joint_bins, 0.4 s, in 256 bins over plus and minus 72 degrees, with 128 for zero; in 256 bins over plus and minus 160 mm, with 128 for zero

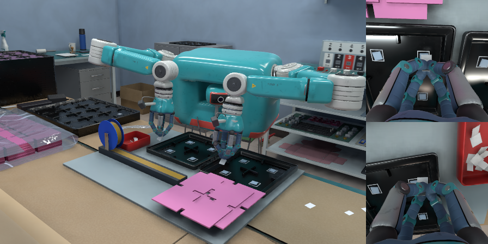R joints 104 42 -80 114 95 -84 -113, 398 -71 825, 9 -3 -100, -89 -45 -7, 0, tips 0 -8 121, 5 0 120, 0 4 121, -7 0 122. L joints 87 62 -68 124 84 -86 -152, 432 185 817, 20 -3 -98, 59 -80 14, 0, tips 0 6 123, 7 0 122, 0 -7 122, -7 0 122. Torso joints 272. Base. Camera 1293 535 1219, -82 -48 -31, -51 86 2

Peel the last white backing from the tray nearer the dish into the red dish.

117 159 133 139 136 127 107 0 128 128 128 128 128 128 128 128 128 128 128 128 128 128 128 128 128 128 128 0 128 128 128 128 128 128 128 128 128 128 128 128 128 128 128 128
